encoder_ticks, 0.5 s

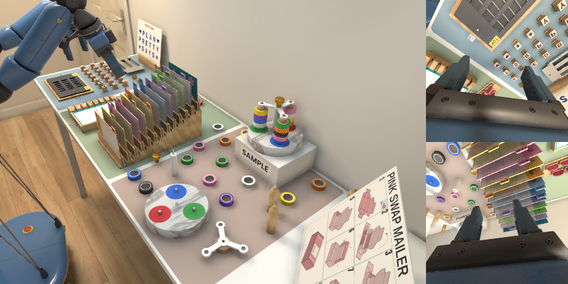R joints 1 24 112 0 -114 -1, 593 -224 1176, 37 -1 -93, 0 100 -1, 56. L joints 15 15 103 0 -113 -60, 512 332 1048, 8 2 -100, 70 71 7, 94. Torso joints 832. Base. Camera 463 -1188 1573, 35 73 -58, 91 -42 1
2058,2324,3320,2047,750,2036,56,2221,2220,3217,2049,761,1364,94,832,0,0,2048

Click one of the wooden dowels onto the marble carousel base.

2061,2325,3315,2049,752,2035,56,2216,2220,3219,2045,763,1367,94,832,17,-42,2077
